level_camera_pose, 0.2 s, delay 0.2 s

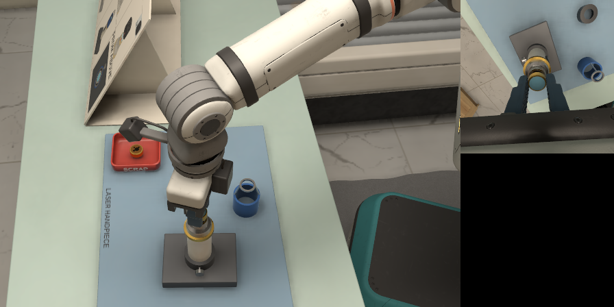R -27 704 438, 0 100 0, 25 0 97, 23. Camera 880, 2 79 61, 100 -3 0
R493676359500600500525500597023

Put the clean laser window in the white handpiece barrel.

R493679359500600500525500597000
